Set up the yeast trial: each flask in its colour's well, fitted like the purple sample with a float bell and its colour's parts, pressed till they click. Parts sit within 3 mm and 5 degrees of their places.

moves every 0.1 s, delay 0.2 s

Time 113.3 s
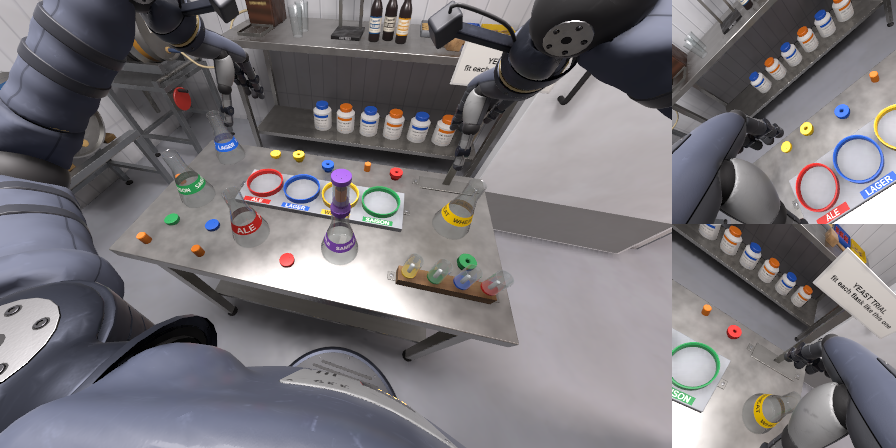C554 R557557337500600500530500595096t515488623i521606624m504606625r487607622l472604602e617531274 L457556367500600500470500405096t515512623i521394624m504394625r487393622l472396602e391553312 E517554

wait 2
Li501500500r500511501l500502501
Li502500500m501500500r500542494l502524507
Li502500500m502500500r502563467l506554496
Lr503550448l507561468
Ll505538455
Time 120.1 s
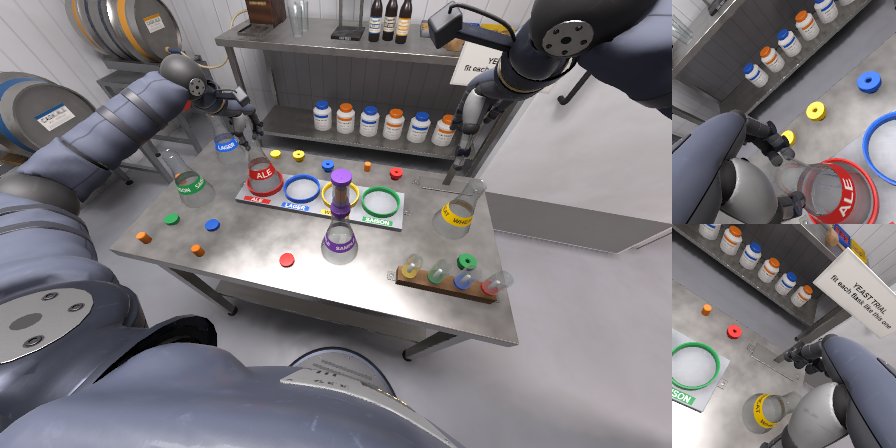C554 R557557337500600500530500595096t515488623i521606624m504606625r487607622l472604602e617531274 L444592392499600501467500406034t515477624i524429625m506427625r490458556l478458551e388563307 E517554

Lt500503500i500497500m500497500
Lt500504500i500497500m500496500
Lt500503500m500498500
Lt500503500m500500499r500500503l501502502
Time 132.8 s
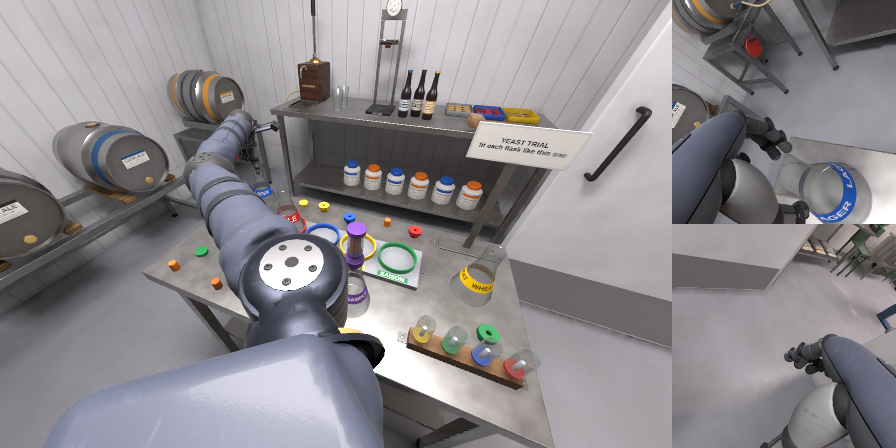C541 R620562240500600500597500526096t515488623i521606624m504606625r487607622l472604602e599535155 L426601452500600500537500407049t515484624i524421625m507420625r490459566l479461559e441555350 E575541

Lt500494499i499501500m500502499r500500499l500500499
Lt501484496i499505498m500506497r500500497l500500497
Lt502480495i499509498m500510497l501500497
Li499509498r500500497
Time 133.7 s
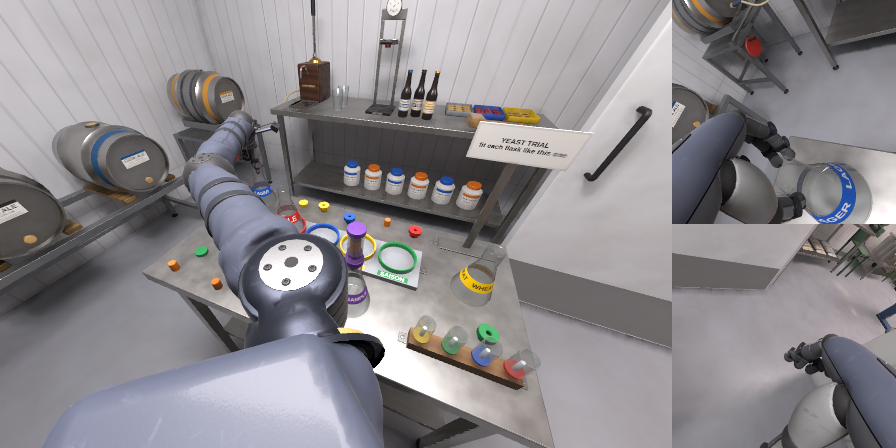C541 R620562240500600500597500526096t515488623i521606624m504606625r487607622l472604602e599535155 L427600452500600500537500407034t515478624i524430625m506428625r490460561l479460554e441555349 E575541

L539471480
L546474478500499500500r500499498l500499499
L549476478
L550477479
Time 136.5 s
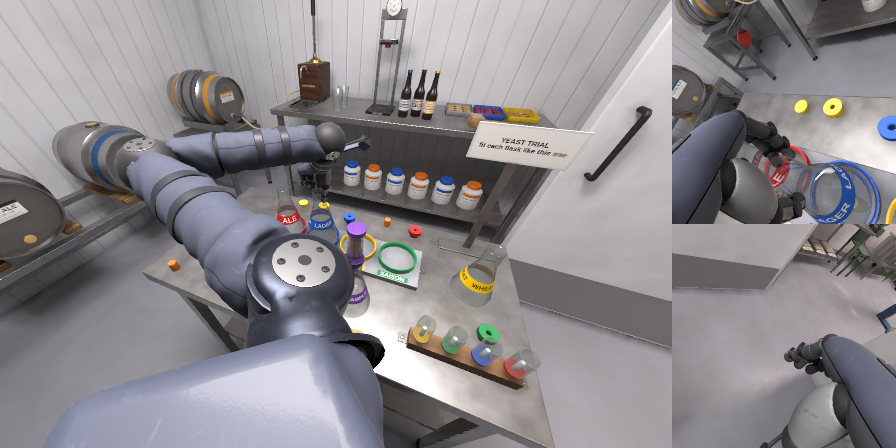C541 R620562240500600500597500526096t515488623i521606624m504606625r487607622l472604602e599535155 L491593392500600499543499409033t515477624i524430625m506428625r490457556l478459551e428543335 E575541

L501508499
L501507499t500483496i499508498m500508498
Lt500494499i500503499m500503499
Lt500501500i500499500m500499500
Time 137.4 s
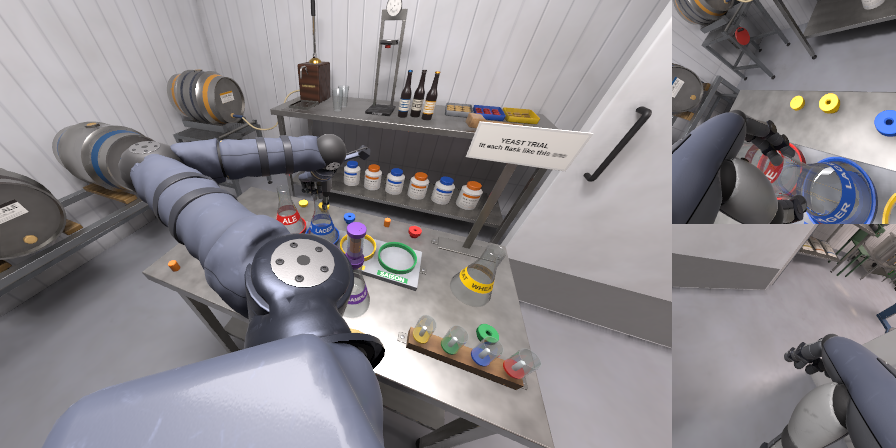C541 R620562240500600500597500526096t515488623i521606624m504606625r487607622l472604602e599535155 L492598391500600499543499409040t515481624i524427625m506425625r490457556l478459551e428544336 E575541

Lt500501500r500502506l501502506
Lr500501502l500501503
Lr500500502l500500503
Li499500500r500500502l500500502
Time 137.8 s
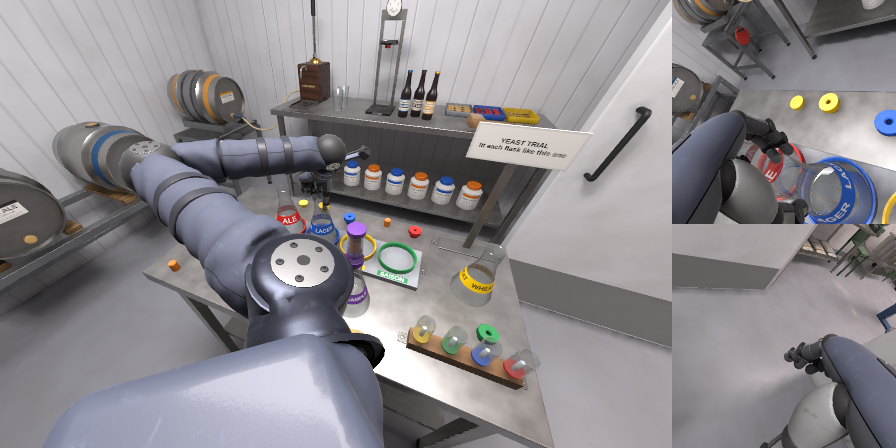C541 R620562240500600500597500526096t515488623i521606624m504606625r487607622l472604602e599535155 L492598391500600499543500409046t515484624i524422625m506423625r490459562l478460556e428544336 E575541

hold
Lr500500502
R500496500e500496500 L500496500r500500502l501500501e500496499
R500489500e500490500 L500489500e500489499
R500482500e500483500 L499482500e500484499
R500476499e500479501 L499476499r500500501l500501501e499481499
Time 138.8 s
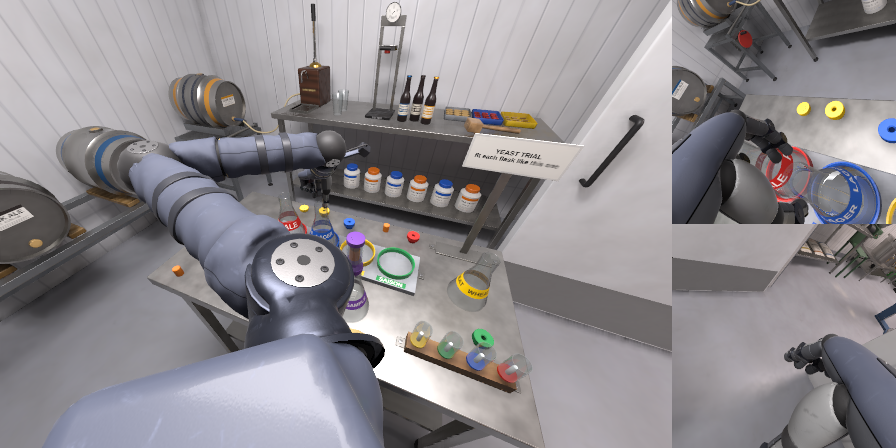C541 R620560239500600500597500526096t515488623i521606624m504606625r487607622l472604602e599533155 L492596391500600499543500410047t515484624i523422625m506423625r490460566l479461559e428543336 E575541

R500479500e500479500 L500479500e500479500
R500480500e500479500 L500479500e500479500
R500479500e500479500 L500479500e500479500
R500480500e500480500 L500480500e500480500
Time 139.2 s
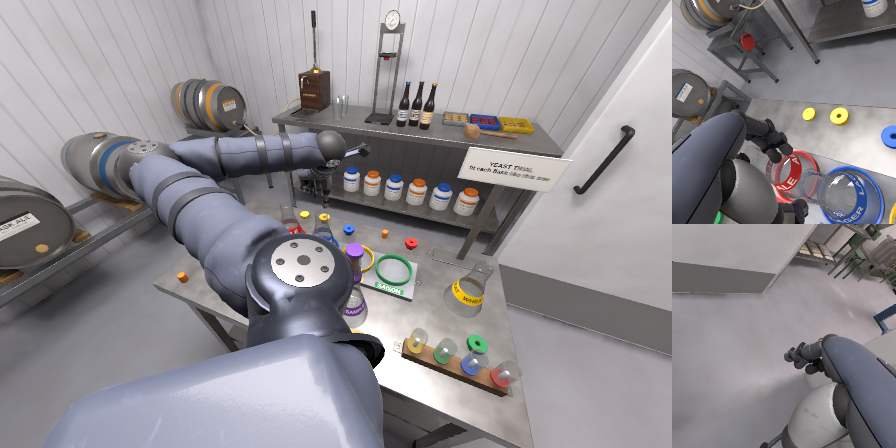C541 R620560239500600500597500526096t515488623i521606624m504606625r487607622l472604602e599534155 L492596391500600499543500409047t515484624i523422625m506423625r490460566l479461560e428544336 E575541

R500481500e500481500 L500481500e500480500
R500486500e501483499 L500485500e500482500
R500492500e501489499 L500492500e500487500
hold
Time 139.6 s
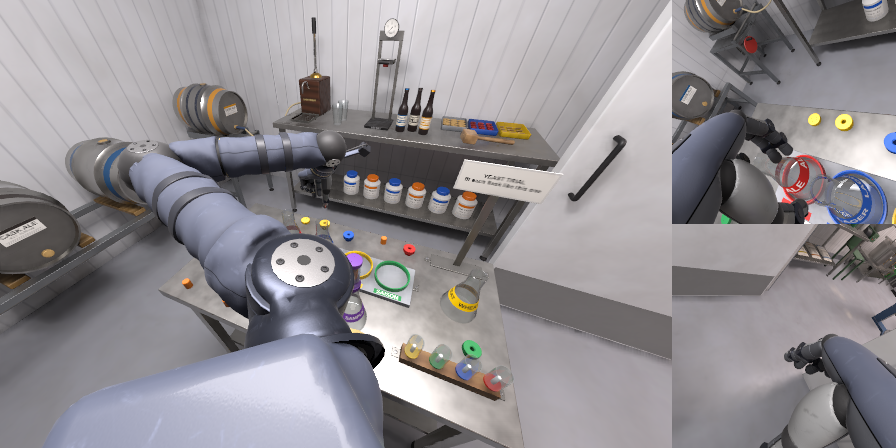C541 R620560240500600500597500526096t515488623i521606624m504606625r487607622l472604602e599533155 L492596391500600499543500409047t515484624i523422625m506423625r490460566l479461560e428543336 E575541

hold
hold
hold
L508500496501501500500t500502500i500498500m500498500
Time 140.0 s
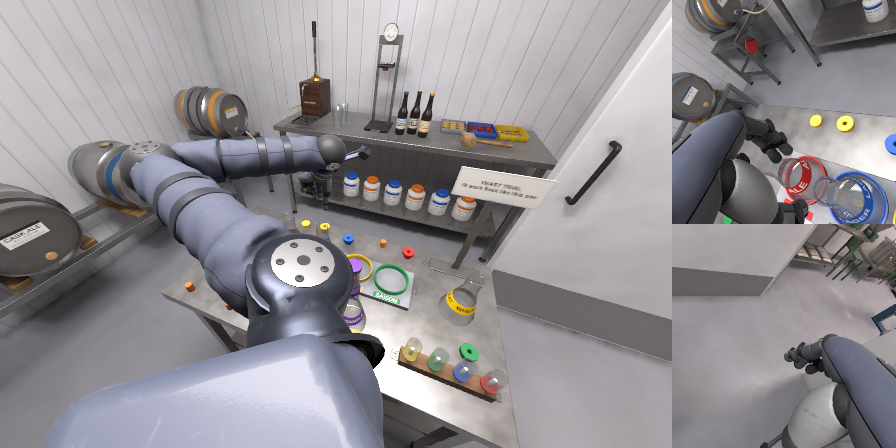C541 R620562240500600500597500526096t515488623i521606624m504606625r487607622l472604602e599535155 L492598391500600499542499409047t515484624i523422625m506423625r490460566l479461560e428544336 E575541

L518502492501504500500t500507500i500493500m500493500
L531505488500507500500
L540508484500510500500
L545510481500512500500
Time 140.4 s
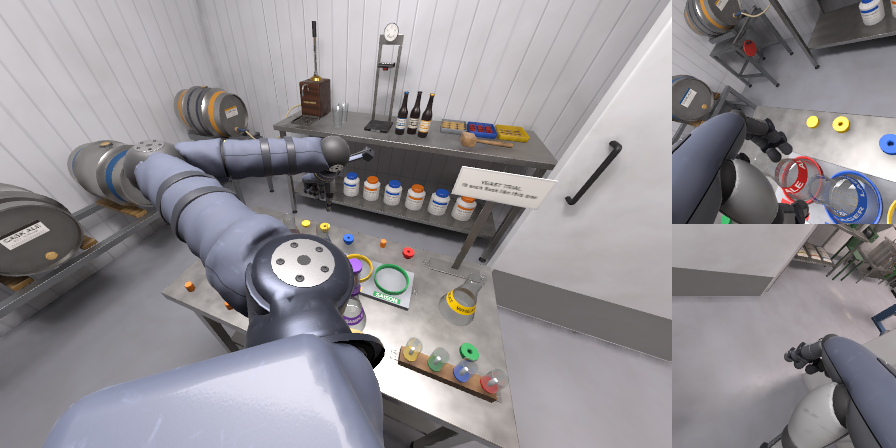C541 R620561240500600500597500526096t515488623i521606624m504606625r487607622l472604602e599535155 L495598390500600500540500408051t515486624i523420625m506420625r490460566l479461560e430544338 E575541

L547511479500512500500
L548510478500512500500
L549510478500512500500
L548510478500513500500
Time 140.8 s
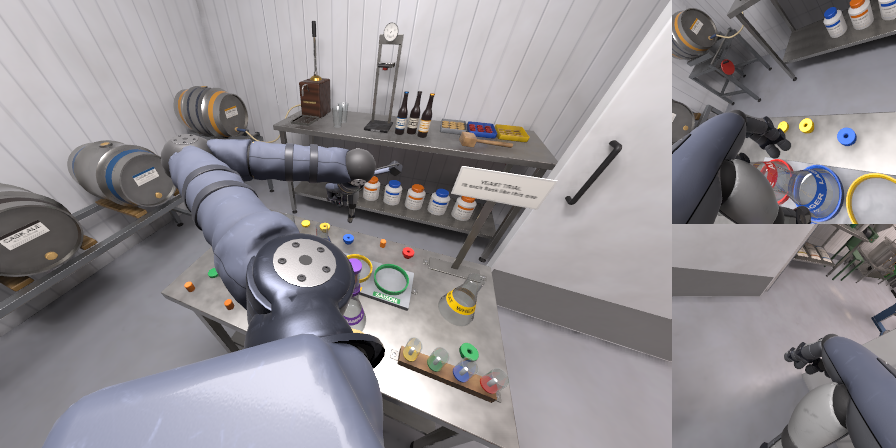C541 R620562240500600500597500526096t515488623i521606624m504606625r487607622l472604602e599535155 L513602382500600500525500403060t515491624i523415625m506416625r490460566l479461560e440545348 E575541

L548510478500513500500
L547509477500513500500
L548509476500512499500
L548509476500512499500
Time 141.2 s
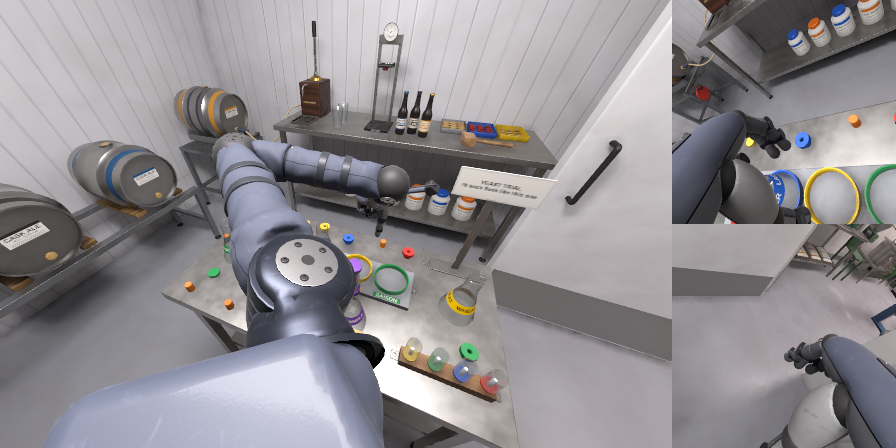C541 R620562240500600500597500526096t515488623i521606624m504606625r487607622l472604602e599535155 L531606374499600501509501400060t515491624i523415625m506416625r490460566l479461560e456549359 E575541

L547510476500513500500
L547510477500513500500
L547509477500513500500
L548508477500512500500e546510504
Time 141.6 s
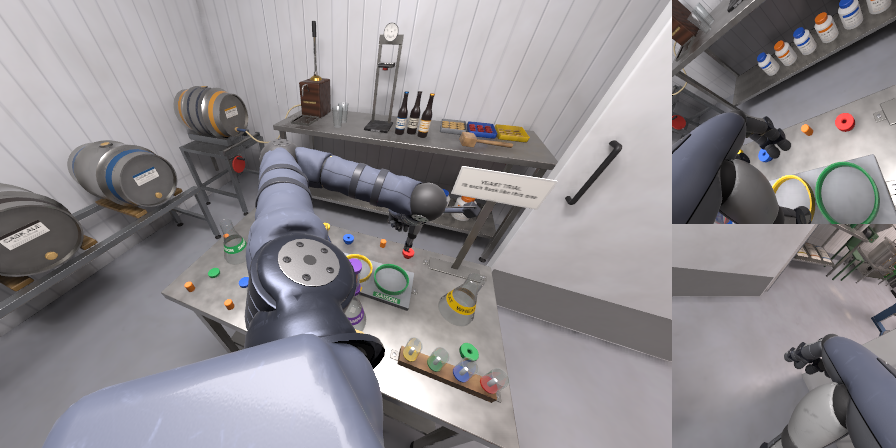C541 R620562240500600500597500526096t515488623i521606624m504606625r487607622l472604602e599535155 L552610364500600501491501400060t515491624i523415625m506416625r490460566l479461560e476555366 E575541

L548508477500512500500
L548507477500512499500
L547508477499513499500
L545508479500512499500
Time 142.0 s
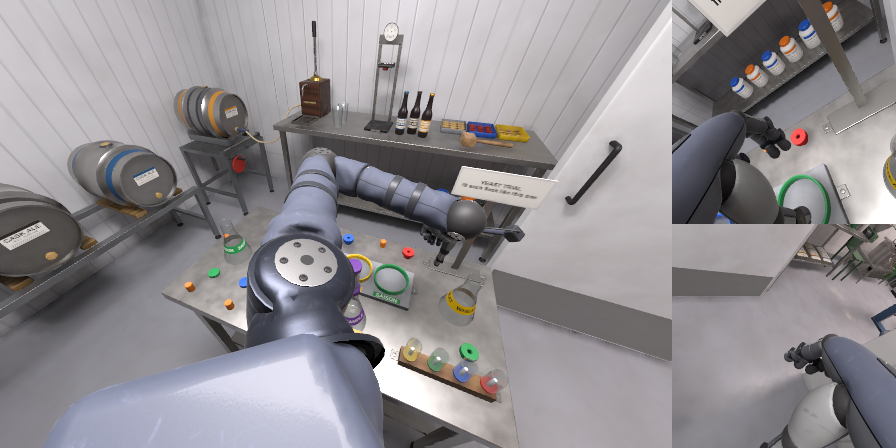C541 R620562240500600500597500526096t515488623i521606624m504606625r487607622l472604602e599535155 L572614354499600501472500404060t515491624i523415625m506416625r490460566l479461560e497560367 E575541

L541507481500511500500
L531506486500509500500
L521504491500506499500
L510502496
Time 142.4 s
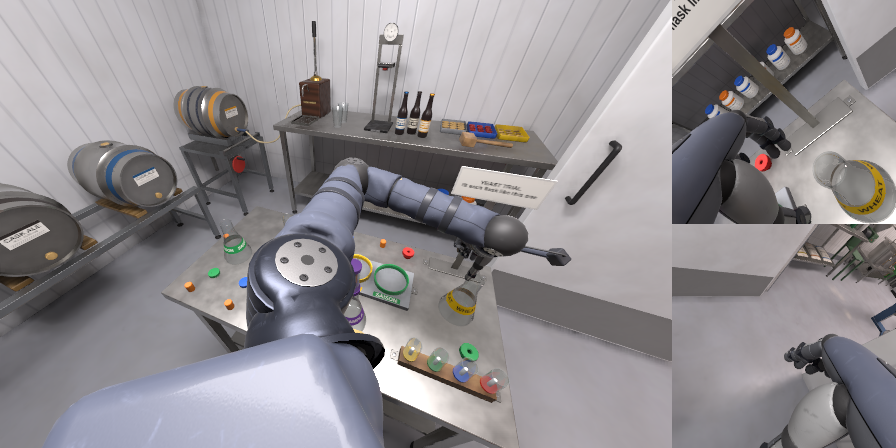C541 R620562240500600500597500526096t515488623i521606624m504606625r487607622l472604602e599535155 L594618343499600500454500411060t515491624i523415625m506416625r490460566l479461560e514565364 E575541

hold
L499500500
hold
hold
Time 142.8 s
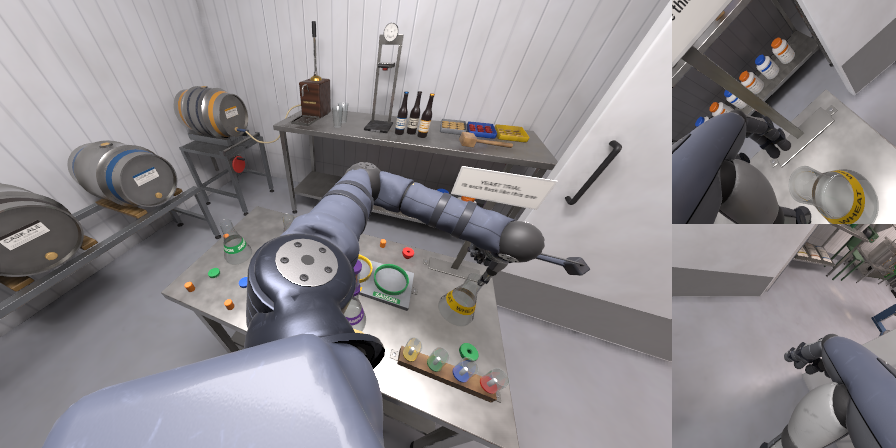C541 R620562240500600500597500526096t515488623i521606624m504606625r487607622l472604602e599535155 L600619341500600500449500414060t515491624i523415625m506416625r490460566l479461560e518566362 E575541

hold
L500509499e501499500
L500519499t500498500
L500524500t500493500i500503500m500503500r500500499l500500499
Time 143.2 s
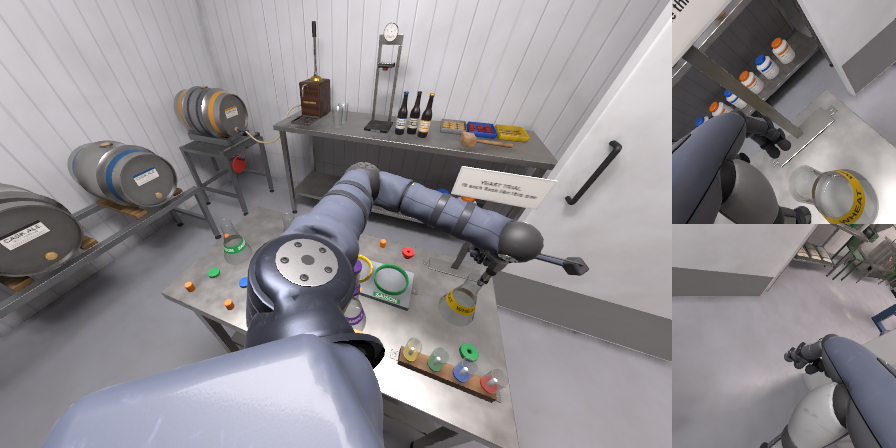C541 R620562240500600500597500526096t515488623i521606624m504606625r487607622l472604602e599535155 L599620341500600500449500414060t515491624i523415625m506416625r490460566l479461560e518566362 E575541

L500524500t500495500r499500500l500499500
L499519499t500489500i500511500m500511500
L500513499t500489500i500512500m500512500
L500506500t500490500i500512500m500512500
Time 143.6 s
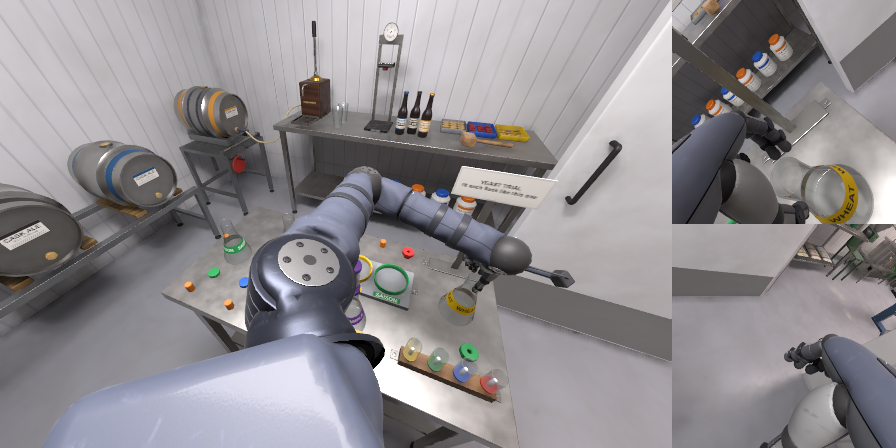C541 R620562240500600500597500526096t515488623i521606624m504606625r487607622l472604602e599535155 L599628341500600500449500414053t515486624i523418625m506418625r490460566l478461559e519568362 E575541

L500502500t500501500i500501500m500500499r501500500l501501500
Lt501493498i500501499m500502498r501500499l501500499
Lt501484496i499505498m500506497r500500497l501500497
Lt501482496i499507499m500508498
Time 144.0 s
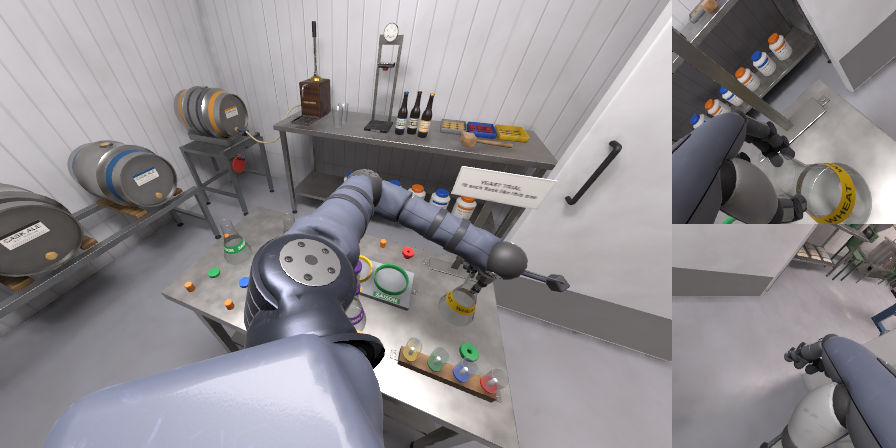C541 R620562240500600500597500526096t515488623i521606624m504606625r487607622l472604602e599535155 L600632341500600500449500414038t515480625i524428626m506427625r490460566l479461560e519570361 E575541

Lt500488497i499505499m500506498r500500497l500500497
L500498500t501487497i499507499m500509498r500500497
L499491500499500500500l501500498
L498481502t501486497r500500497l501499498
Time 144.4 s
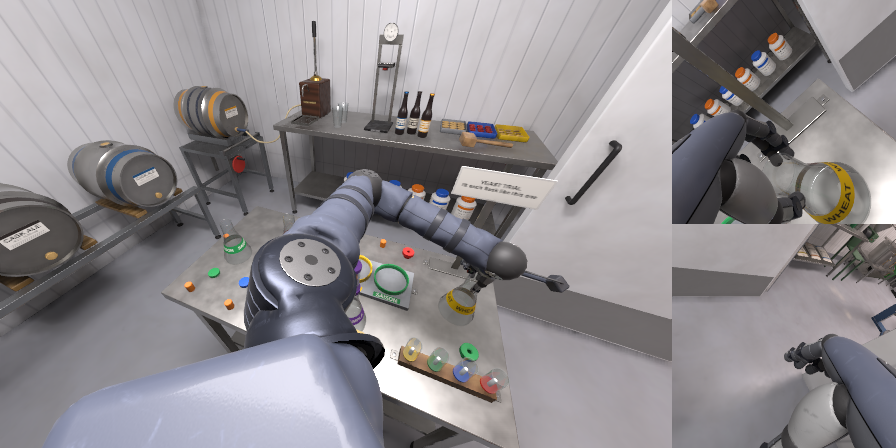C541 R620562240500600500597500526096t515488623i521606624m504606625r487607622l472604602e599535155 L599632340500600500449500414035t515477624i523428625m506427625r490460562l479461556e519570361 E575541

L489472508t501484497i500508499m500509498l500499498
L479468515t501485497i500507499r500499497l500500498
L468471522t501482496i499508498m499510497l500500498
L461476527t501480495i499509498m499511497r500499498l500499498
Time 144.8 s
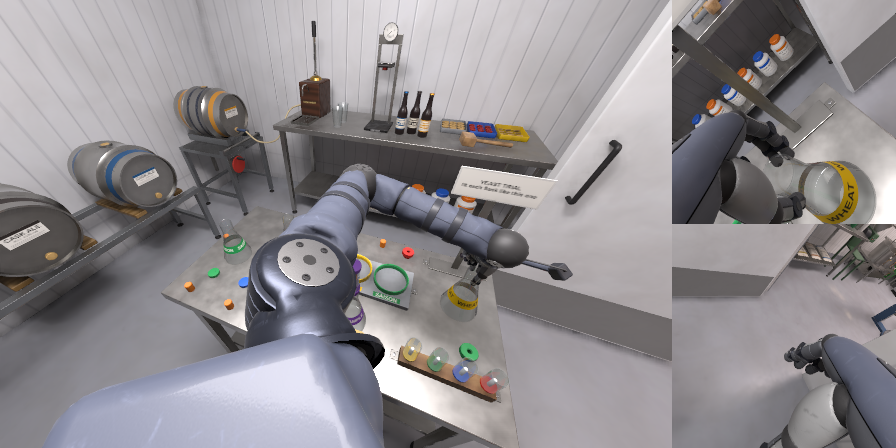C541 R620562240500600500597500526096t515488623i521606624m504606625r487607622l472604602e599535155 L597625342500600500449500414034t515478624i523428625m507428625r490460560l479460554e516567363 E575541

L457481528t501479495i499510498
L456485528r500499499l500499499
L455488527t502479494l500499499
L454490527
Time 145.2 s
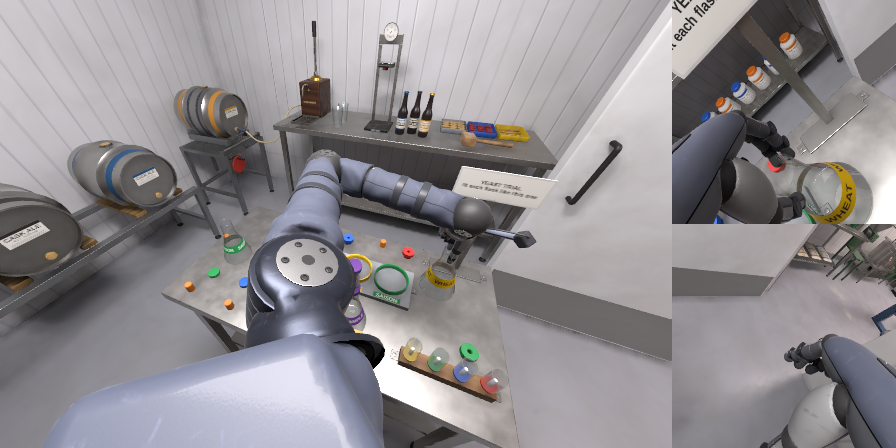C541 R620562240500600500597500526096t515488623i521606624m504606625r487607622l472604602e599535155 L580614354500600500449500414034t515477624i524429625m506428625r490459557l478459552e497561367 E575541

L453492526500499501500m500511496r499499499
L453494525
L452498523e445485481
L451501522e447487477
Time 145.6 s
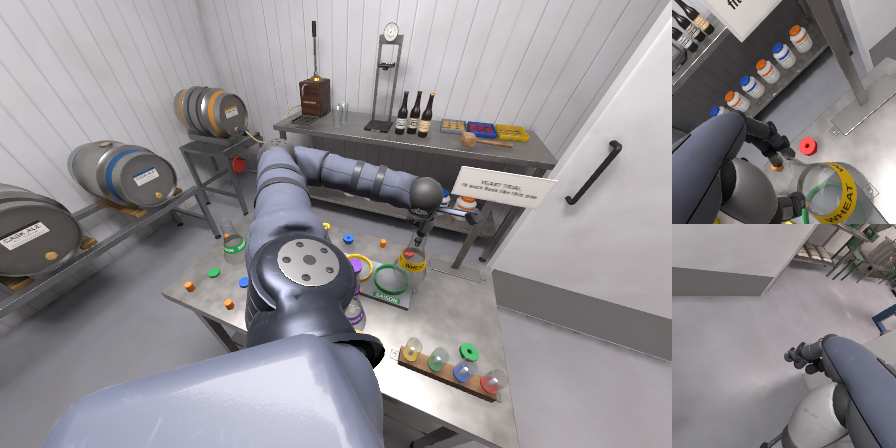C541 R620562240500600500597500526096t515488623i521606624m504606625r487607622l472604602e599535155 L560611365500600500450499413034t515477624i524429625m506428625r490458556l478458551e473554365 E575541

L450505519e450487473
L450508517e453486470
L452512514500499500500
L458511511
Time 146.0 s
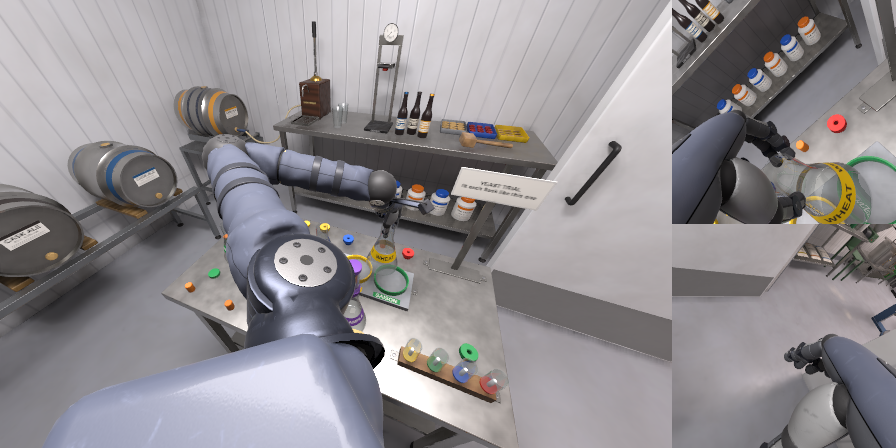C541 R620562240500600500597500526096t515488623i521606624m504606625r487607622l472604602e599535155 L540613375500600500450499413034t515477624i524429625m506428625r490457556l478458551e450548355 E575541

L468511507
L478509504
L489505502
hold
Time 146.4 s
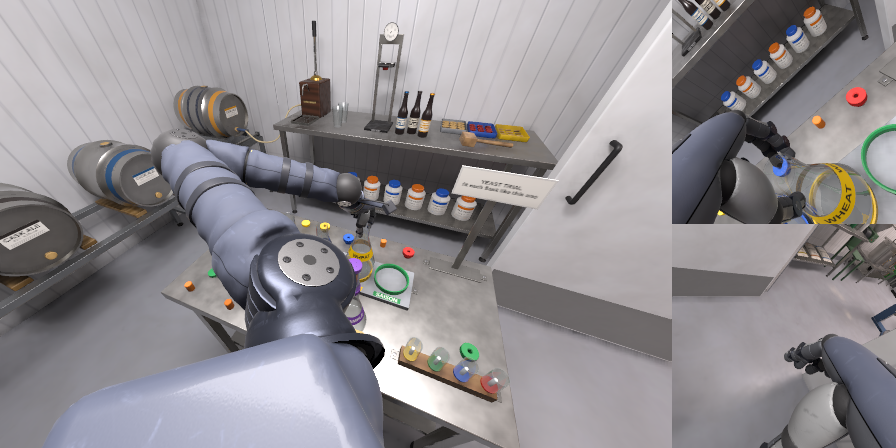C541 R620561240500600500597500526096t515488623i521606624m504606625r487607622l472604602e599535155 L524617379500600500451500413034t515477624i524429625m506428625r490457556l478458551e437542344 E575541

hold
hold
hold
L500505500
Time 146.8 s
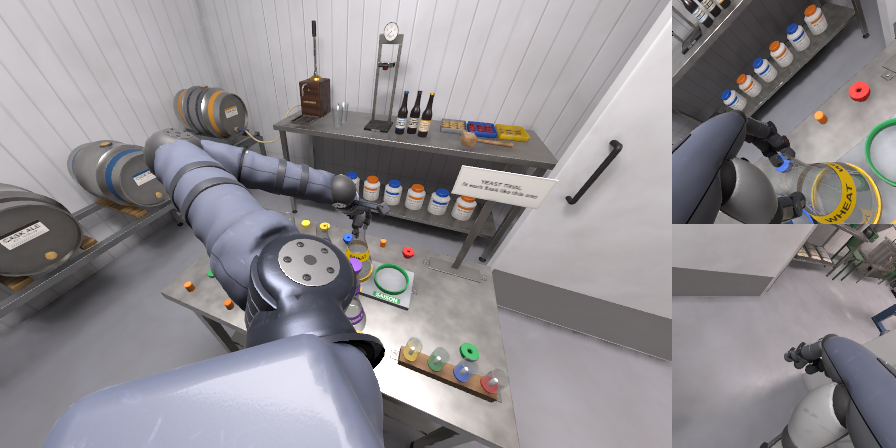C541 R620561240500600500597500526096t515488623i521606624m504606625r487607622l472604602e599535155 L522618379500600500451500413034t515477624i524429625m506428625r490457556l478458551e435541343 E575541

L500511500
L500513500
L500512500
L499511500
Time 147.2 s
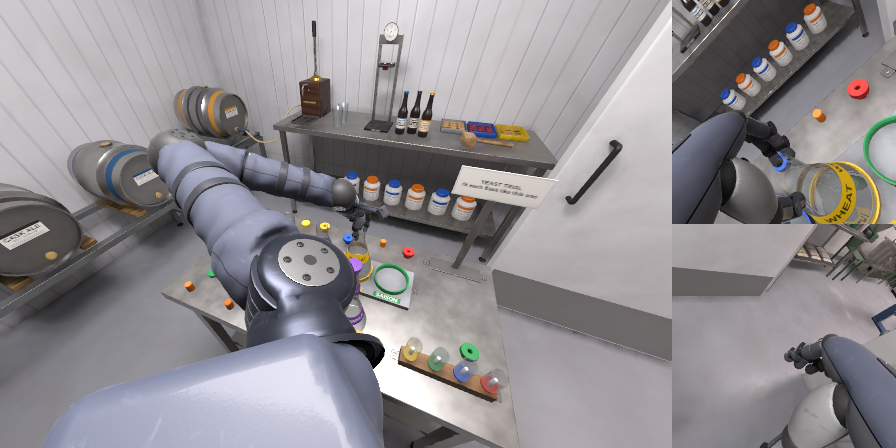C541 R620561240500600500597500526096t515488623i521606624m504606625r487607622l472604602e599535155 L522621379500600499451500413034t515477624i524429625m506428625r490457556l478458551e436542344 E575541

L499509499
L500507498
L500507498t501484496i499508498m500508497
Lt500495499i499503499m500503499
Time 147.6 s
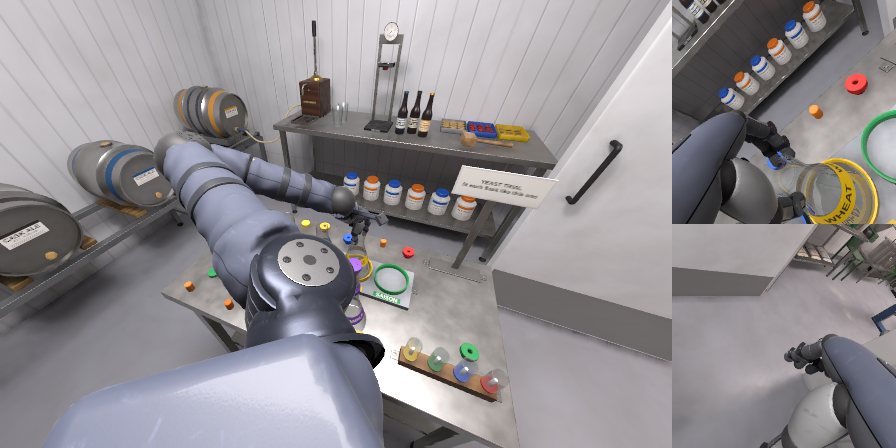C541 R620561240500600500597500526096t515488623i521606624m504606625r487607622l472604602e599535155 L522626379500600499451500413034t515477624i524429625m506428625r490457556l478458551e437543345 E575541

Lt500501500i500499500m500499500
L500502501t500501500i500497500m500497500
Lt500502500i500496500m500496500
Lt500503500i500495500m500495500
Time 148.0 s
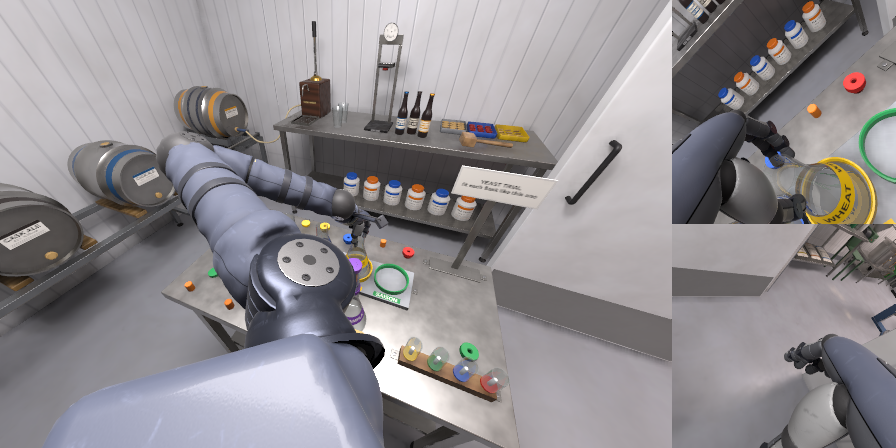C541 R620561240500600500597500526096t515488623i521606624m504606625r487607622l472604602e599535155 L522627379500600500451500413036t515479624i524429625m506427625r490457556l478458551e437544346 E575541

Lt500503500m500498500
hold
Lr500502503l500501501
Lt500501500r500502506l501502505
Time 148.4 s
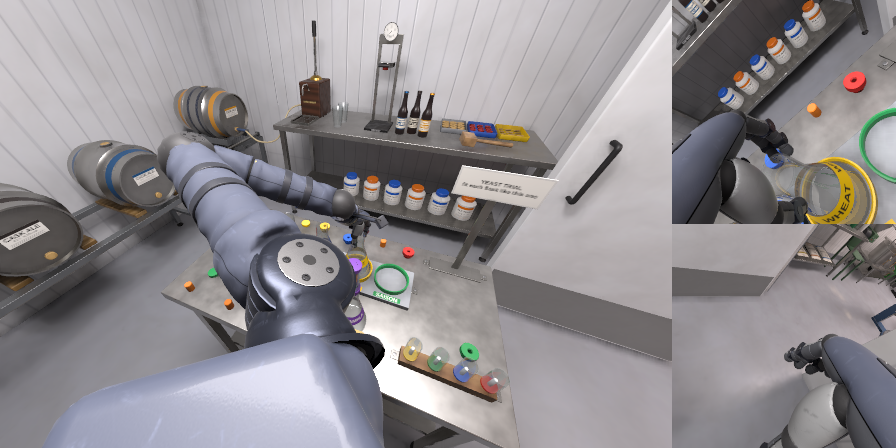C541 R620561240500600500597500526096t515488623i521606624m504606625r487607622l472604602e599535155 L522627379500600500451500413045t515483624i524423625m506423625r490457556l478458551e437544346 E575541

Lr500501504l500502504
Lr500500503l501501505
Lr500500502l501501504
L500498499t500505500i500495500m500495500l501501504
